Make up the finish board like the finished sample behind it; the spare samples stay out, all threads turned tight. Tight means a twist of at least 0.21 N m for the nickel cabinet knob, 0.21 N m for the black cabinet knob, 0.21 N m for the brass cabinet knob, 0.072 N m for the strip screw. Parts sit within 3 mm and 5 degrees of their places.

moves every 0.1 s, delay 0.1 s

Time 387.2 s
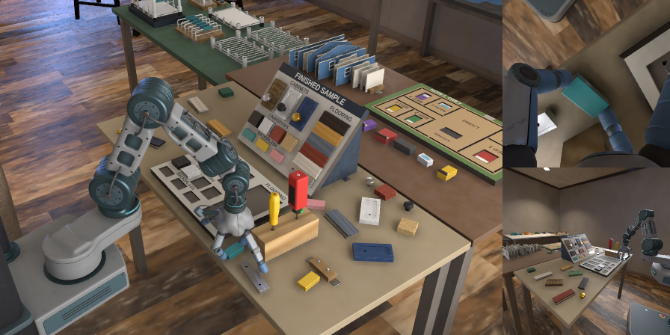C535 R488775547494600506571500570055t500464657i622500640m500537657r378500640e443657546

R496484507500503500500i493500505m500494498r506500505
R487480520500508500500i494500505r507500505
R479481533500513500500
R475487540500516500500i496500503r505500504
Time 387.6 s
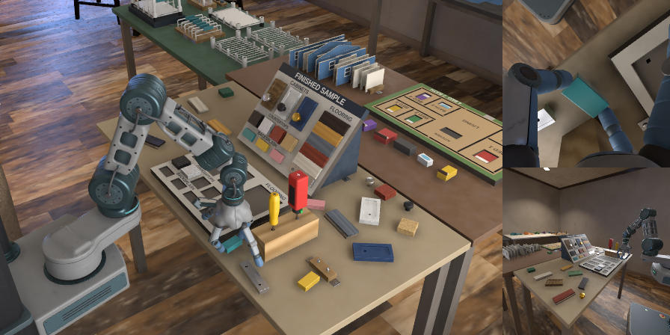C535 R485770551494600507575500566054t500464657i616500645m500537657r385500646e437655548

R474494541500518500500i494500504r504500503
R475497539501519501500
R477498536501520501500
R479498534500519500500
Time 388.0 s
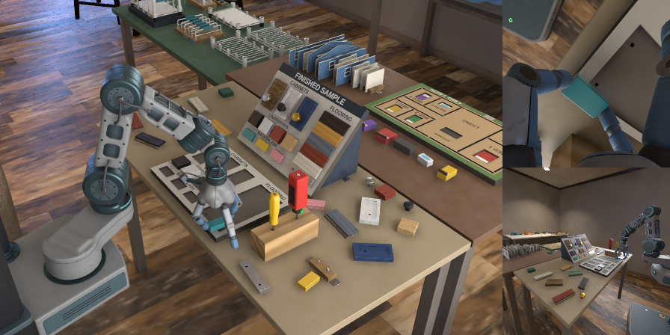C535 R474766568496600508589500545054t500464657i610500649m500537657r390500649e424653555

R480498532500519500500
R480499531501519500500
R481499530501519500500
R481498530500519500500
